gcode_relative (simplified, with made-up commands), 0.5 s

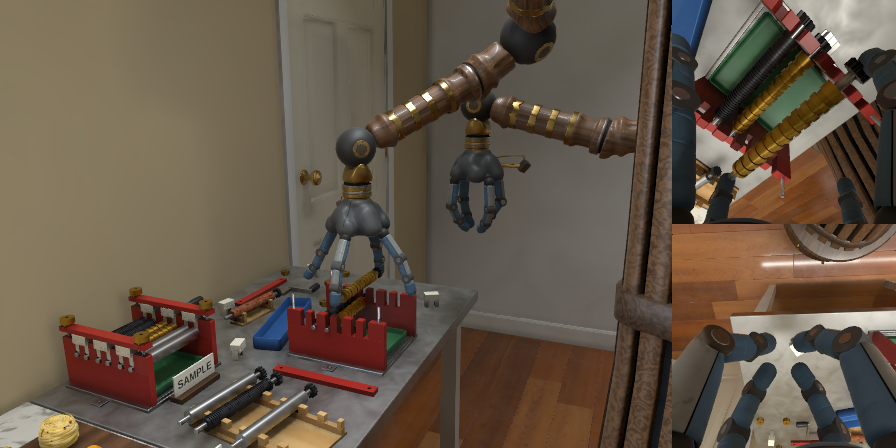R 464 -76 981, 0 -1 -100, 32 95 -1, 31, tips 0 -25 178, 26 0 179, 0 26 178, -26 0 179. L 464 276 911, -1 1 -100, 47 -88 -1, 195, tips 0 107 179, 124 0 174, 0 -107 179, -115 0 177. Base. Camera -462 944 1309, 81 -54 -23, -56 -83 -3

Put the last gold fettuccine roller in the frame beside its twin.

T1 G91 G1 X0.0 Y0.3 Z0.0
T2 G91 G1 X1.2 Y-1.4 Z-22.6 A0.0 B0.0 C0.0 S179.5
